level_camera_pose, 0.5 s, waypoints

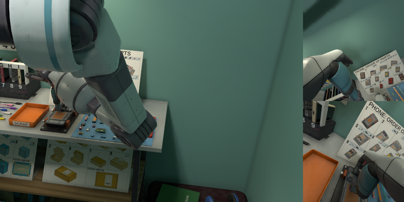R -347 673 1306, 1 100 -1, 22 0 97, 1, tips 24 43 133, 27 74 136, 9 55 82. L -343 198 1368, 0 100 0, -2 0 -100, 119, tips 22 14 152, 30 -130 154, 6 -130 154. Camera 707, 3 42 91, 100 -7 0
R413668577501600499522500597001t500500500i500500500m500500500 L414549592500600500498500400119t500500500i500500500m500500500

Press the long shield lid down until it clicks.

R413666574500600498522502597001m500500509
